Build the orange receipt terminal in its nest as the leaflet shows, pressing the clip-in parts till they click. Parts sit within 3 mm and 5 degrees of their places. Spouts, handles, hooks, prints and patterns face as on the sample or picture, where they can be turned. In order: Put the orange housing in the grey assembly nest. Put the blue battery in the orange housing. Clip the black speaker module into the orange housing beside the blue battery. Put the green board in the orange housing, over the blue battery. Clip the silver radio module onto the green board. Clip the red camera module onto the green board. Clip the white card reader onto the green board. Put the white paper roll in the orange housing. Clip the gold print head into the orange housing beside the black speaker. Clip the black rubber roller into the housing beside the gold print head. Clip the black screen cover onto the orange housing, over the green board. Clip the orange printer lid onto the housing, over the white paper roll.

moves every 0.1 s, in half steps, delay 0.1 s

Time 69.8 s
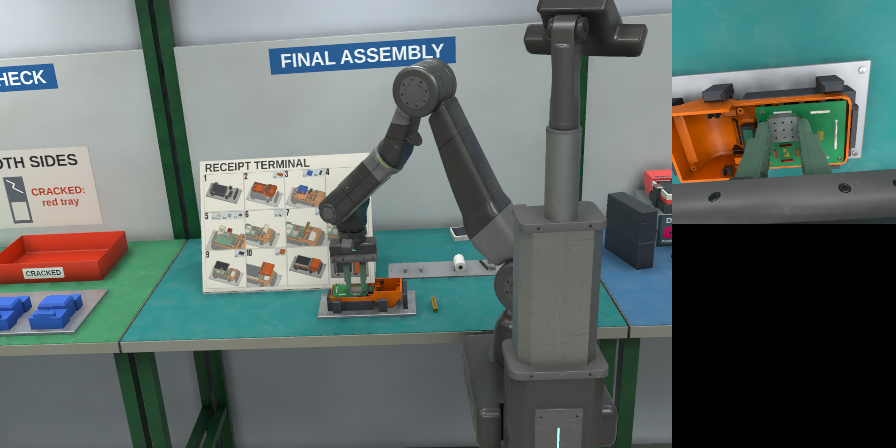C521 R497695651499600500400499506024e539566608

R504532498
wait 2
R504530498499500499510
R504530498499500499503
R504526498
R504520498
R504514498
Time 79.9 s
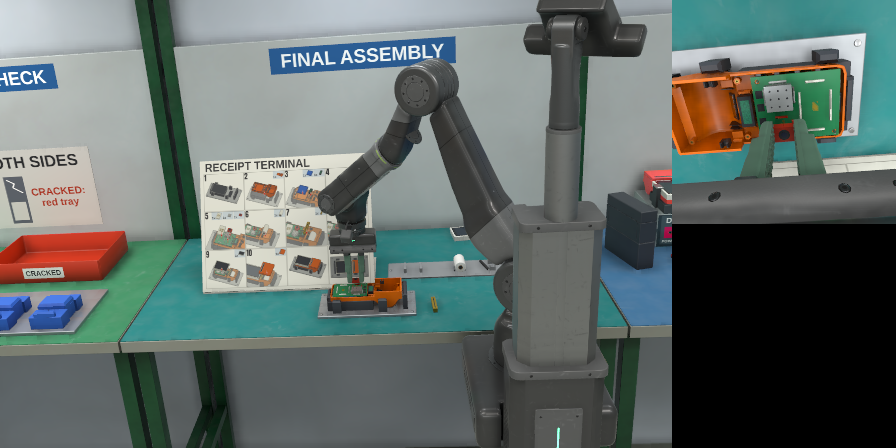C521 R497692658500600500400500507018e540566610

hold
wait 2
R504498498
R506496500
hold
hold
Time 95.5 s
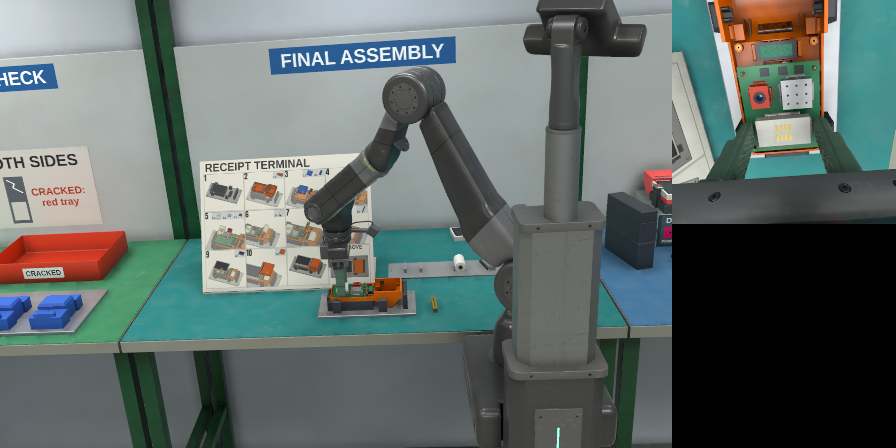C521 R489695654500600499494499400056e534569610

R532470516501518501500
R562476530500534500485
R585488544500546500500
R595498550500554500500
R598500553500556500500
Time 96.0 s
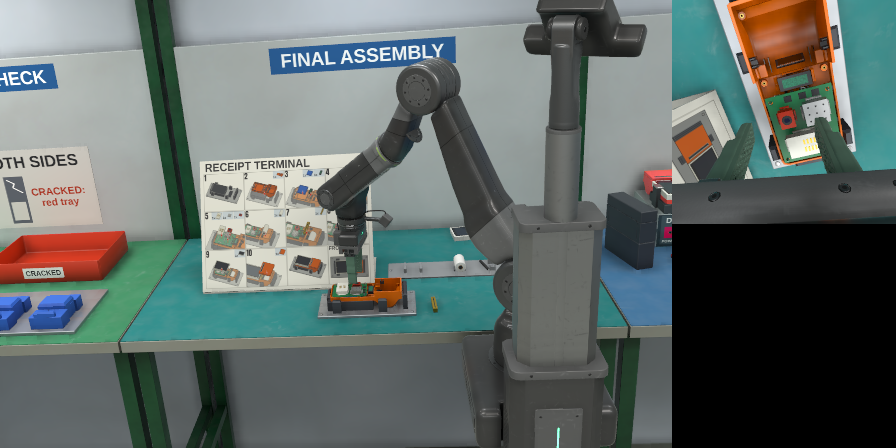C521 R500690660500600499472499404056e542565611

R598500553501556499500
R598500550501556499500
R598500550501556499500
R601500550501554499500
R600500552500554500500
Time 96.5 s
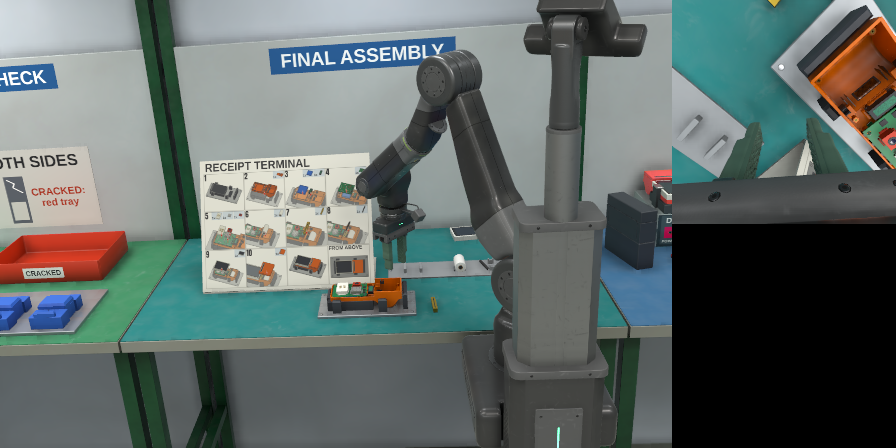C521 R526690675500600500428499431041e553564618

R598500550500556500500
R598500550501556499500
R597500549500554497500
R594502549501552499500
R582508544501548499500
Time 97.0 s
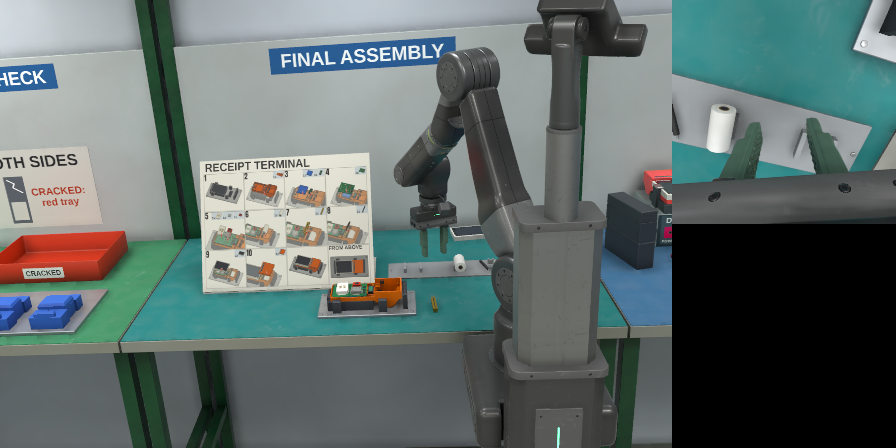C521 R552690689500600499403500476041e563564626

R569512534501540499500
R545516522500526500500
R523518510500512500500
R509512503501504499500
hold
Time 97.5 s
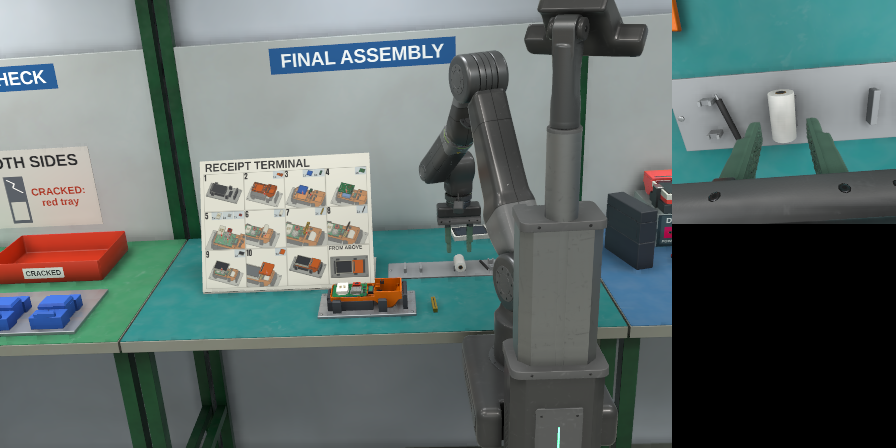C521 R567694697499600499400500506041e569568634

hold
hold
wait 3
R498498496
hold
hold
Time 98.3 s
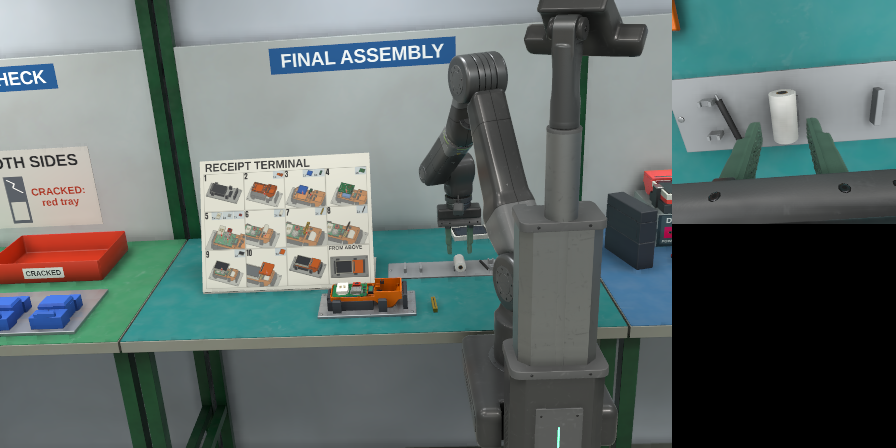C521 R567695697500600500400500506041e569568635

hold
R501510499
R501520499
R501526499
R501524499
R501522499
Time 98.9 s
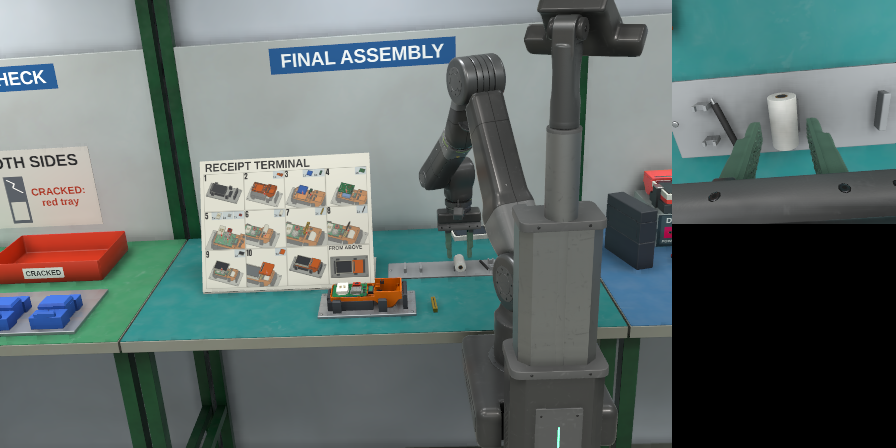C521 R567698697500600500400500506041e568569637

R501518499
R501510499
hold
hold
R500498497500500500484
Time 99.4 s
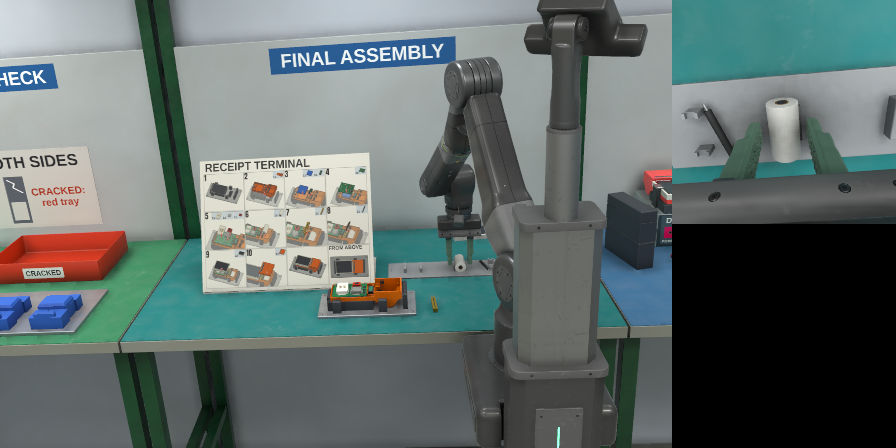C521 R567702697500600500400500506041e567571640

hold
hold
hold
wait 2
R501486499
R501470499
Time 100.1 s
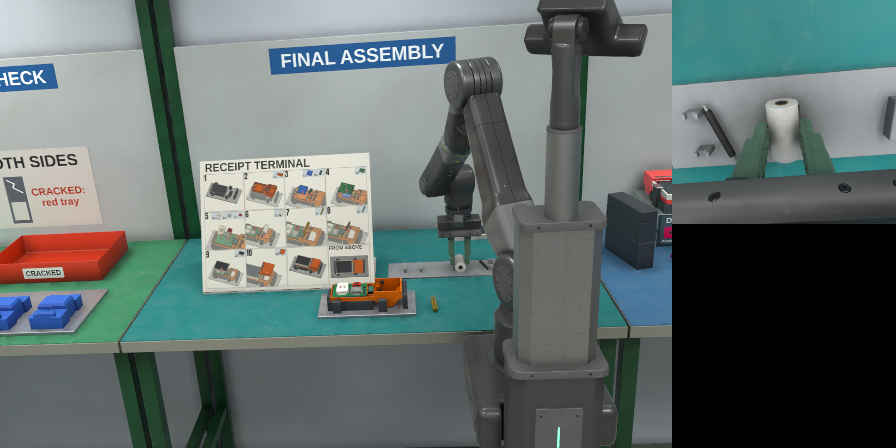C521 R567702697500600500400500506028e567571640

R498442496
R490424490
R466428469
R442448448
R424470432
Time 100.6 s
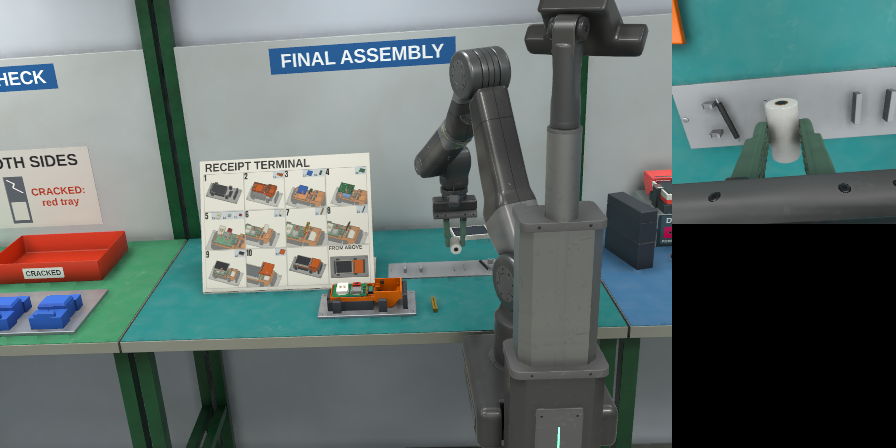C521 R562687693500600500400500507028e569564629

R418488429
R417496428
R417496428
R418494427
R418496427
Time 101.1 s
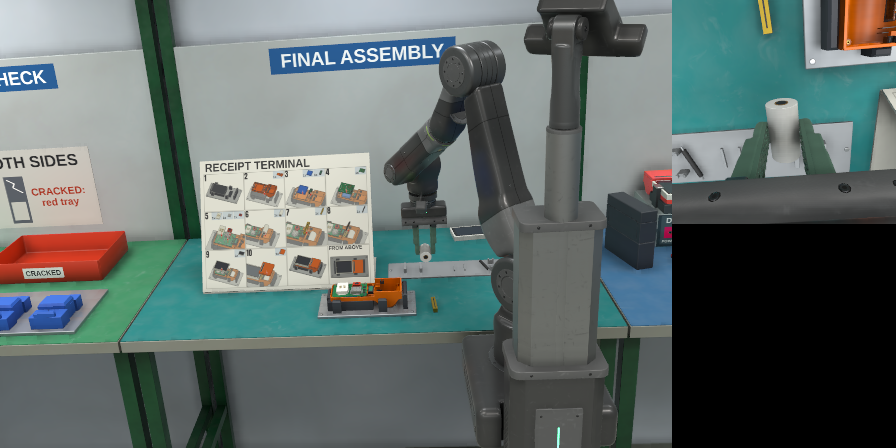C521 R540684674501600500400501507028e563560614

R417496428
R418498429
R428502436
R440508447
R461514466
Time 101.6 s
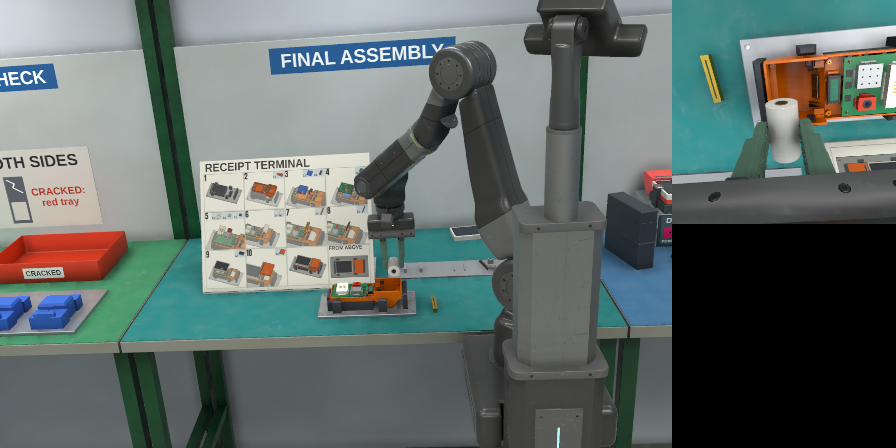C521 R519684656501600500400501506028e557558605

R479518481
R494514492
hold
hold
R503498500499500501500
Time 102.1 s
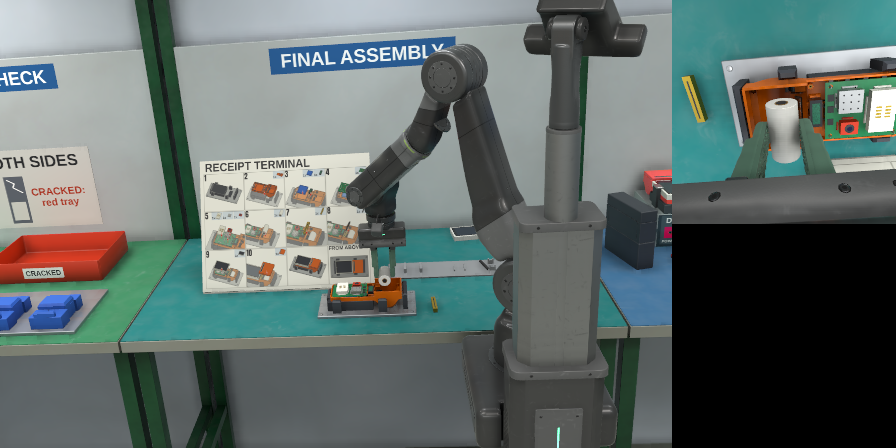C521 R515687652500600500400500506028e553559604

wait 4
R503498500
hold
hold
hold
R503508500
R504516501501500501500
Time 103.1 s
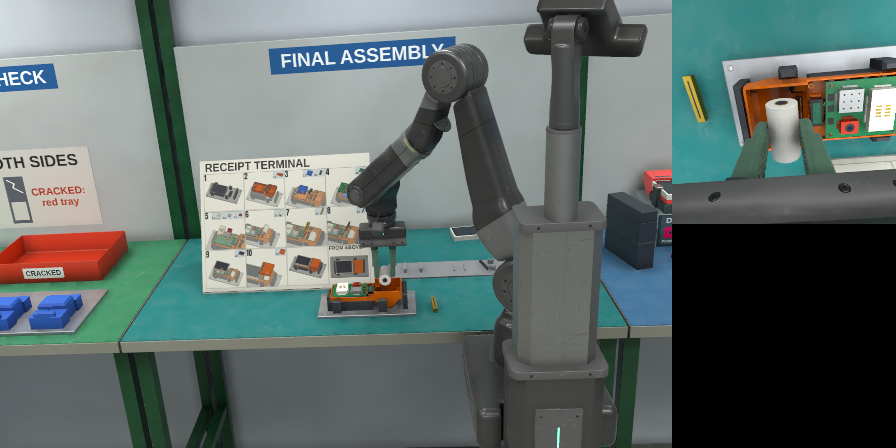C521 R515687652500600499400500506028e553559604

R503528500
R503534500
R500536500
R500530500
R501522499
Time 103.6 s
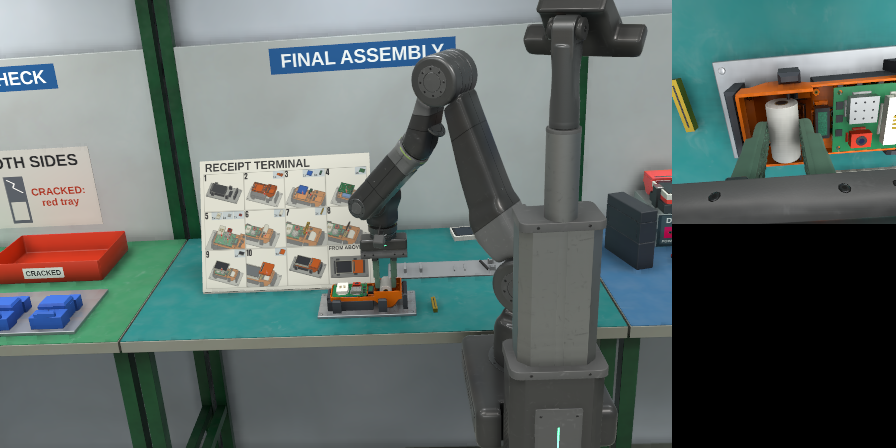C521 R515695653500600500400500506028e548562608

R504516498
hold
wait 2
R501498499500500500503
hold
hold
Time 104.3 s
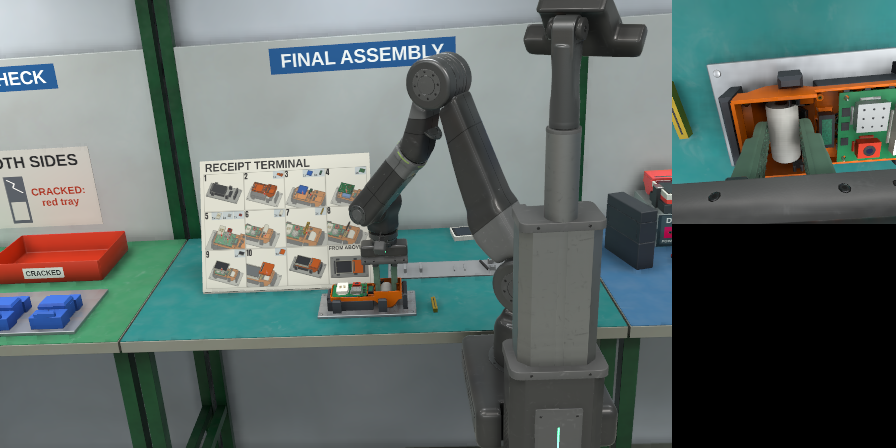C521 R515698653500600500400500507028e546563610

hold
hold
hold
hold
hold
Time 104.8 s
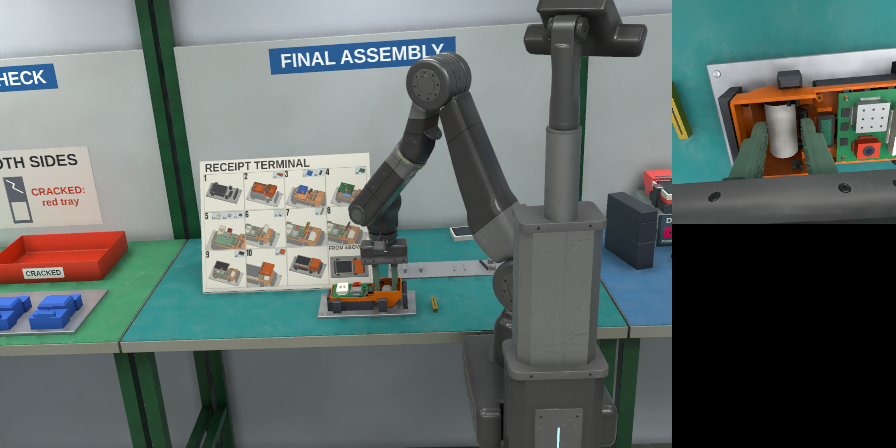C521 R515698653500600500400500506031e546563610

hold
R503490500
R503476500
R503458500
R504448498
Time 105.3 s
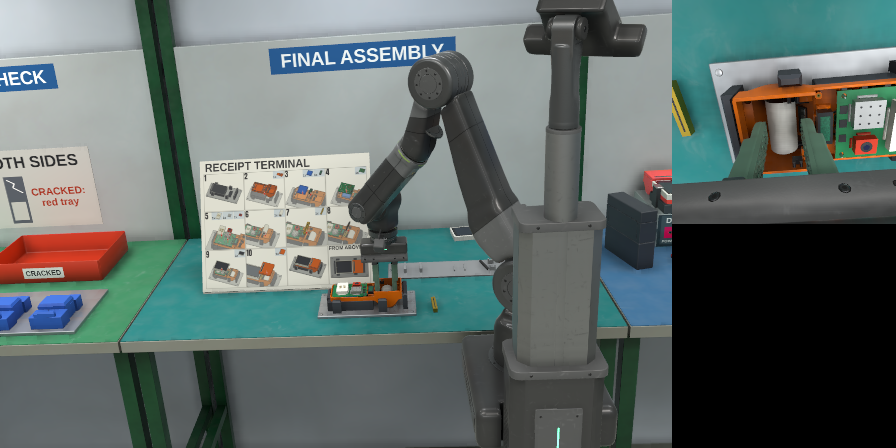C521 R516696653500600500400500506031e547562609

R528452493
R555466488500498500494
R579490483500496500500
R588512481500496500500
R586526481500496500500
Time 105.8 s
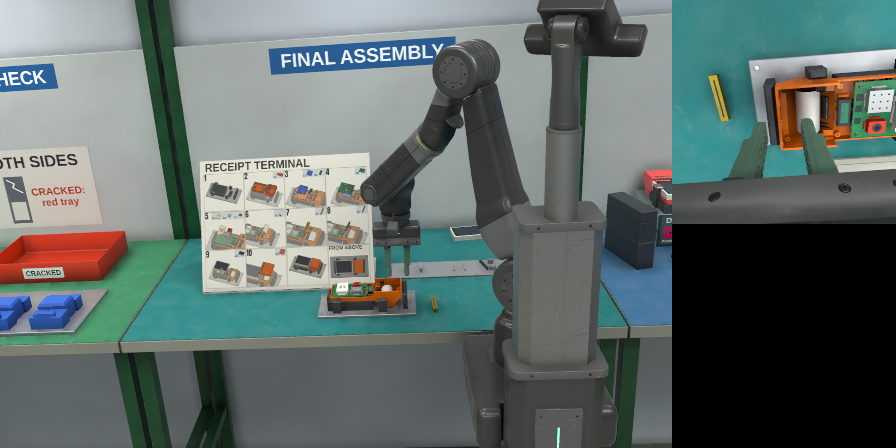C521 R526687651499600500400499505031e559557602

R576532483
R556540487500498497500
R538546492500498497500
R518540495
R507528498
